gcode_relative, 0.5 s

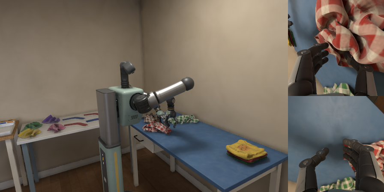R 448 -70 941, 0 0 -100, -55 83 -1, 37, tips 0 -28 145, 23 26 147, 0 26 147, -23 27 147. L 515 120 883, 0 -64 -77, -1 77 -64, 40, tips 0 29 145, 23 -28 147, 0 -28 147, -23 -28 147. Base. Camera -564 -1326 1559, 50 84 -21, 85 -52 -5

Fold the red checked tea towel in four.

T1 G91 G1 X0.0 Y0.0 Z0.0 A0.0 B0.0 C0.0 S36.3
T2 G91 G1 X-0.5 Y-22.9 Z-2.6 A0.0 B0.0 C0.0 S39.8
